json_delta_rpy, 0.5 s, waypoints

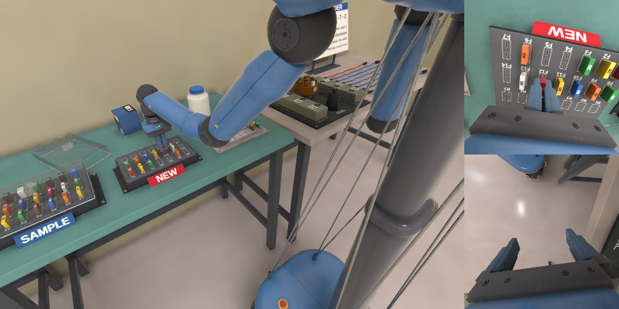R 211 -554 48, 0 0 -100, 97 24 0, 94. L 605 376 76, 0 0 -100, 1 100 0, 8. Base. Camera -234 568 614, 68 -42 -60, -56 -82 -6

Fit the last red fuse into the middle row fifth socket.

{"left": {"position": {"x": -0.1, "y": -0.5, "z": -23.5}, "rotation": {"roll": 0.0, "pitch": -0.1, "yaw": 0.0}, "grip": 0.00}, "base": {"forward": 0.1, "left": 0.0, "turn_left": 0.0}}
